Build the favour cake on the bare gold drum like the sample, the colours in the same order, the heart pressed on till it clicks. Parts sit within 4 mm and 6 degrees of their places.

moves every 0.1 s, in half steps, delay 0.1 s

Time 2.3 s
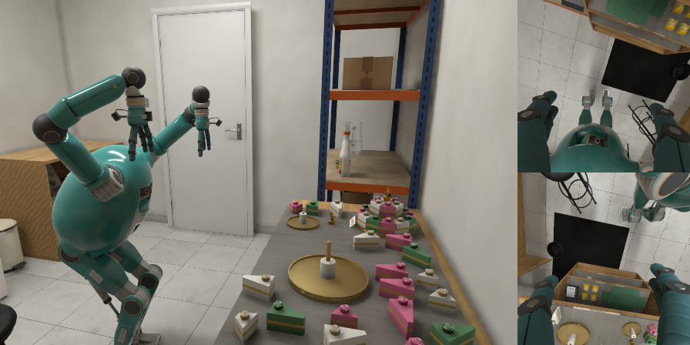C515 R404555519499600500501500600126t500425646i512574647m488574647e340533507 L440568606500600499499499400126t500575645i512426647m488426647e418537672

hold
R500494500 L500494500e504502498
R497478500e496482499 L497478500e513500495
R494460500500500497500e494466497 L497460500e512490492
R497452500e497458497 L497448500500500497500e507480490
R500452500e503456497 L497450500e502476489
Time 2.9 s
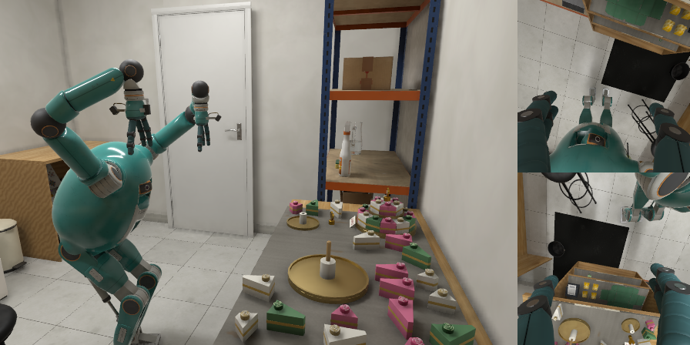C515 R403549519500600500501500600126t500425646i512574647m488574647e339529507 L439561606501600499499499400126t500575645i512426647m488426647e419536671

R501456499e505458494 L500458500500500500500e501476490
R503470500e503462491 L506474500e504480496
R506490500500500503500e504476493 L506494500500500503500e507494498
R506502500 L503504500
hold
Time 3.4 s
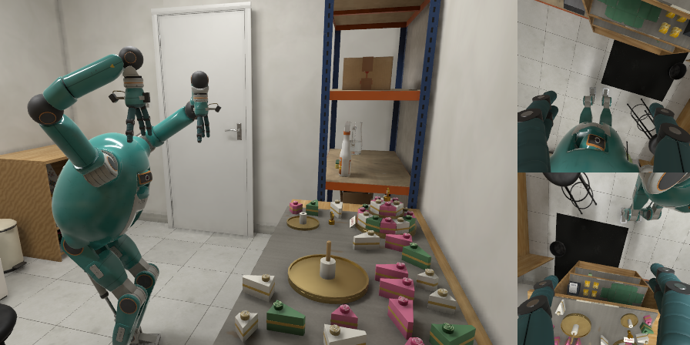C515 R404541519499600500501500600126t500425646i512574647m488574647e340519505 L440554606500600499499499400126t500575645i512426647m488426647e420530669

hold
hold
Rt500503500i500497500m500497500 L503498508500498500500
Rt500512500i500489500m500489500 L508502518500494500500e498492520
Ri500488500m500488500 L514504538500490500500e492482541
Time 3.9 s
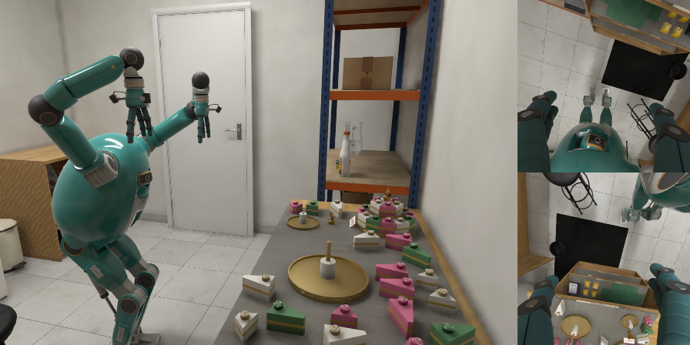C515 R404541519499600500501500600126t500427646i512571647m488571647e340519505 L440554607500600499500499400126t500575645i512426647m488426647e421531670

Rt500510499i500489499m500489499 L518504555500486500500e486476556
R499500501t500507499i500490499m500490499 L521506571500482500500e481476570
Rt500506500i500489500m500489500 L521506583500480500500e477476577
Rt500506500i500488500m500488500 L519506586500478500500e477484577
Rt500506500i500488500m500488500 L516506586500476500500e480496574
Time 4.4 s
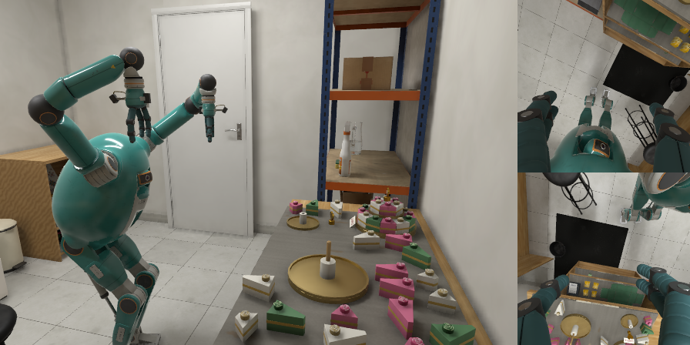C515 R404541519499600500501500600093t500442646i512553647m488553647e340519505 L445556625500600499516499401126t500575645i512426647m488426647e417526686

Rt500508500i500488500m500488500 L510508586500478500500
Rt500508500i500488500m500488500 L507508586501478499500
Rt500509500i500488500m500488500 L502508583501478499500
Rt500509500i500488500m500488500 L497508582501476501500
Rt500509500i500490500m500490500 L493508581501478501500
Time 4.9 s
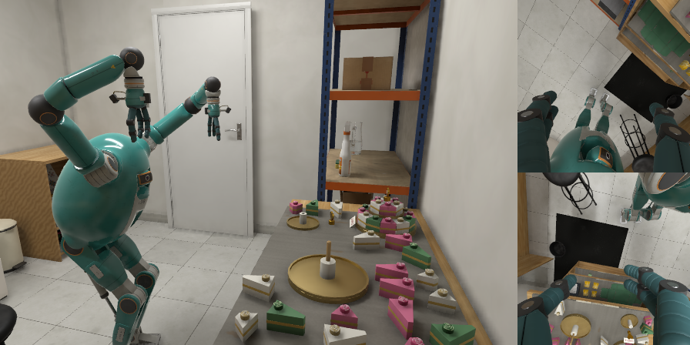C515 R404541519499600500501500600064t500454646i512535647m488535647e340519505 L447558648501600499537499407126t500575645i512426647m488426647e411527706

Rt500510500i500495500m500495500 L490508581500478500500e465508563
Rt500512500i500496500m500496500 L487508581500478500500
Rt500512500 L483506577500478500500
Rt500504499i500495499m500495499 L481508573501478501500
Rt500516495i500486496m500486496 L477508572501476501500
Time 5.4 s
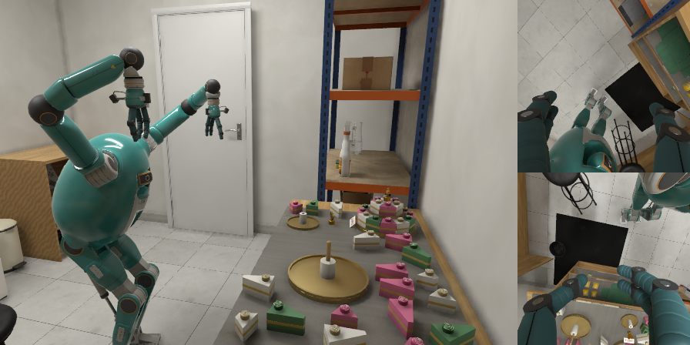C515 R404541519499600500501500600039t500470646i512526647m488526647e340519505 L444561669501600499556499417126t500575645i512426647m488426647e402530723

Rt500505499i500497499m500497499 L473508570500476500500
Rt500514497i500492498m500492498 L470506568500478500500
Rt500495502i500508502m500508502 L468506566501478501500
Rt500494502i500507502m500507502 L468508561501478501500
L469506551501482499500
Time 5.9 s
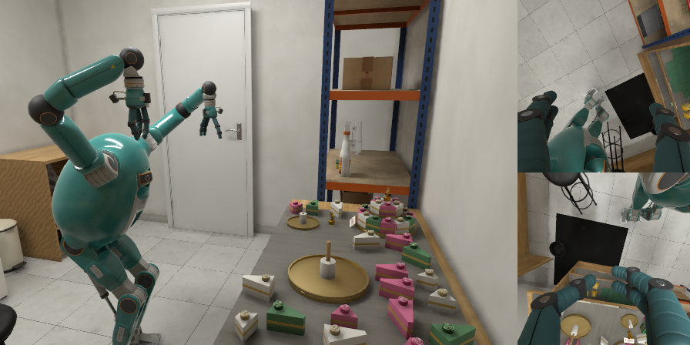C515 R404541519499600500501500600025t500479644i512521645m488521645e340519505 L436563688500600499572499431126t500575645i512426647m488426647e391536736

L473504541501484499500e463508525
L480502528500488500500
L488502516
L496502507501498501500
hold
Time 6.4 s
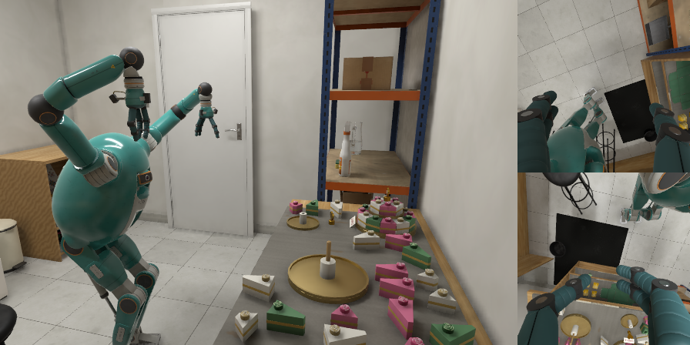C515 R404541519499600500501500600035t500473645i512526647m488526647e340519505 L430564696501600500579499439126t500575645i512426647m488426647e382539743

hold
hold
R501500499
R503504494501500499500
R505508488506500497500
R508510483508498494500
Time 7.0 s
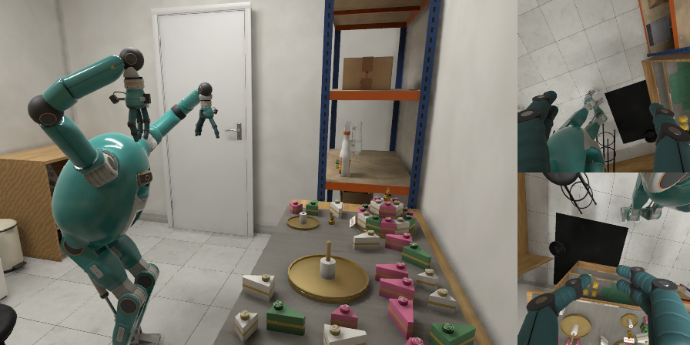C515 R404542519500600501501499600035t500473645i512526647m488526647e340519505 L430564696501600500579500439126t500575645i512426647m488426647e382539743

R512514478510498493500
R519520477512498492500
R523524475514496491500
R529530475515494490500
R537534477517492488500e521552460
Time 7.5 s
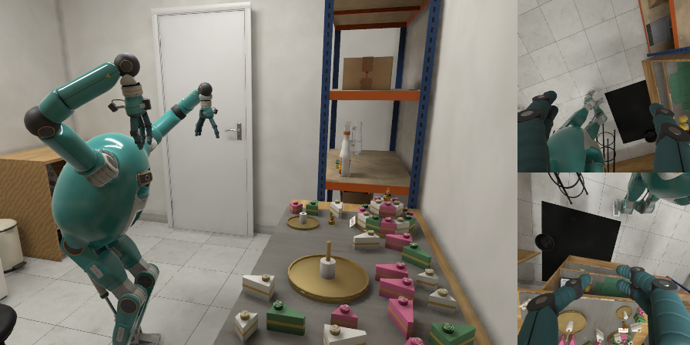C515 R409547513507599513498488599035t500473645i512526647m488526647e341527497 L430564696501600500579500439126t500575645i512426647m488426647e382539743

R546538483517492488500e531556458
R555542491517490488500e540558460
R562544503517486488500e548558466 L500500500
R571546517517482488500e563560471
R579540533514480488500e573554480
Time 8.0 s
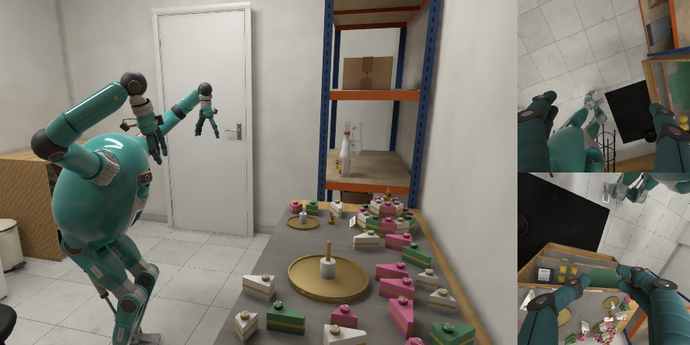C515 R424558511516594530485472595035t500473645i512526647m488526647e351542486 L430564696501600500579500439126t500575645i512426647m488426647e382539743

R585538552511476488500e582548491
R587534568507474487500e591538502
R589528583504474487500e597532514
R585528588501478493500e600526525
R582530588496482499500e606516539
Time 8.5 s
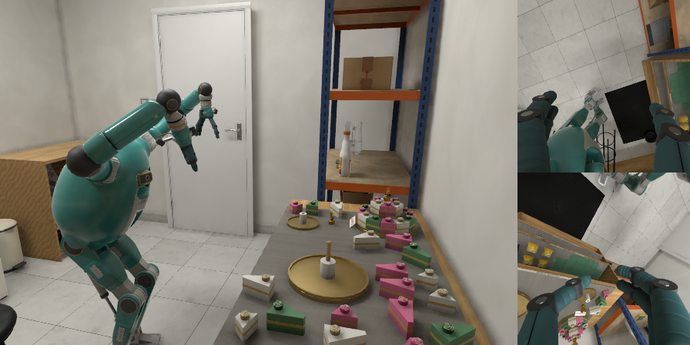C515 R447567529517590541461468586035t500473645i512526647m488526647e374555485 L430564696501600500579500439126t500575645i512426647m488426647e382539743

R574530588490484502500e598508547
R568528594487484502500e594500557
R562524601483486501500e590494568
R555520606479486499500e586490578
R546522609480490501500e577486582
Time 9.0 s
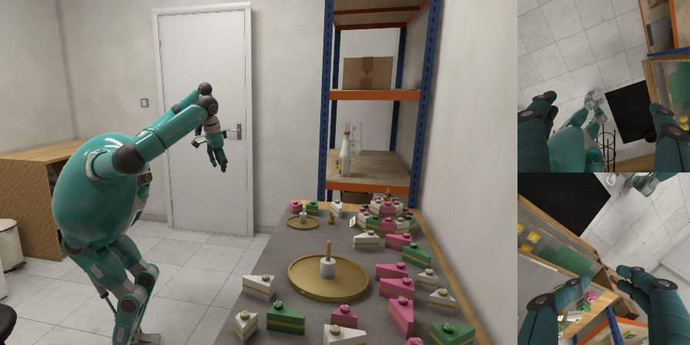C515 R466575555509594532448477582035t500473645i512526647m488526647e402556500 L430564696501600500579500439126t500575645i512426647m488426647e382539743

R538530609485500505500e565486583 Le496494499
R531546608488510510500e558492584
R524554604489516512500e552502582
R515550601489516512500e545500583
R509550593489516509500e537502578
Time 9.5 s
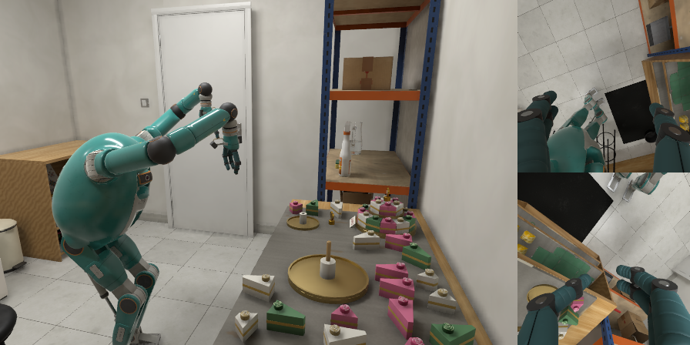C515 R474586584503598518453485587035t500473645i512526647m488526647e420554523 L430564696501600500579500439126t500575645i512426647m488426647e382538743

R506544585487514505500e528504573
R501540575489512503500e522500567
R498538567489512503500e516502562
R496532557489510500500e512500555 Le503508503
R496526548490508499500e509496549
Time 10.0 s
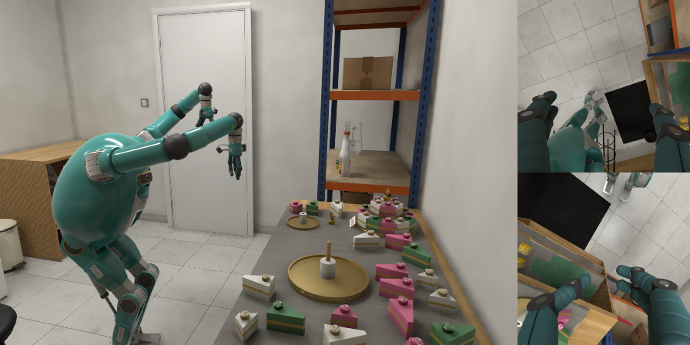C515 R474597604499600506465494594035t500473645i512526647m488526647e428554543 L430564696501600500579500439126t500575645i512426647m488426647e382538743

R497524538492508500500
R497516530494506500500
R497510521
R498506511499502499500
hold
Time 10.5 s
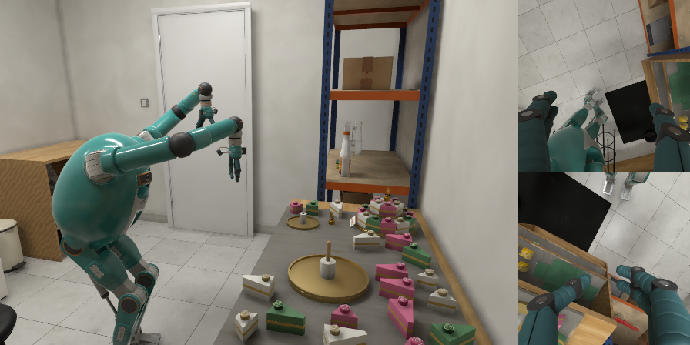C515 R473602613500600500470499595035t500473645i512526647m488526647e429555553 L430564696501600500579500439126t500575645i512426647m488426647e382539743

hold
hold
B501499500
B505497501
B512493503
R504502498 B520489505
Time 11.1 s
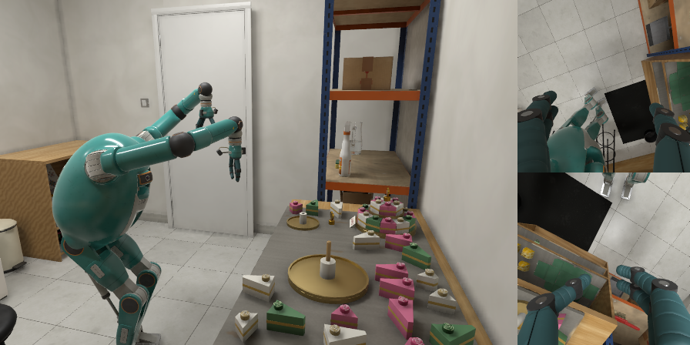C515 R474602613500600500470500595035t500473645i512526647m488526647e430555553 L431564696501600500580499439126t500575645i512426647m488426647e383539742

B527485507
B533481508
B538478509
B544475510
B549472512
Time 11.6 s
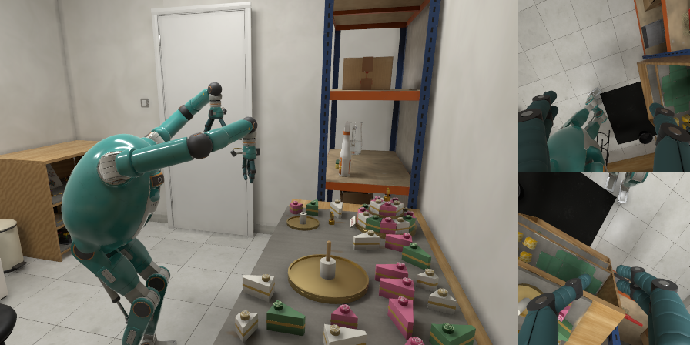C515 R492602607500600500468500595035t500473645i512526647m488526647e447555547 L446564689501600500581499442126t500575645i512426647m488426647e395539735

B553470513
B556468514
B559467514
B561466515
B561466515
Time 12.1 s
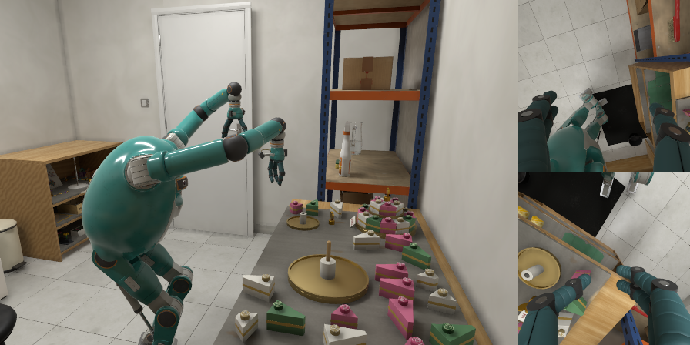C515 R523602598500600500463500593035t500473645i512526647m488526647e480555536 L473564677501600500584499446126t500575645i512426647m488426647e418539721

B561466515
B560466514
B559467514
B556468513
B553470513
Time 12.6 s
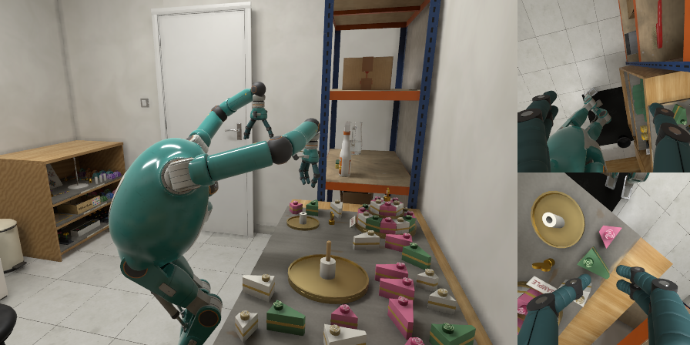C515 R557602590500600500458500591035t500473645i512526647m488526647e517555526 L502564667501600500587500451126t500575645i512426647m488426647e446539708

B548473512
B543476511
B537479509
B532481507
B525485506
